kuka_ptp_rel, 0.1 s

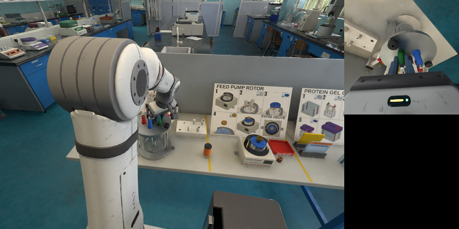R joints 92 10 112 22 44 -61, 99 -498 992, 26 -26 -93, 71 70 0, 17. Torso joints 412. Base. Head -80 37. Camera -61 64 1458, 14 -78 -60, -98 -17 0

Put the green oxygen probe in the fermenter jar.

PTP_REL {A1 -0.04, A2 0.00, A3 0.01, A4 -0.03, A5 -0.03, A6 0.05}
GRIP(32.0)
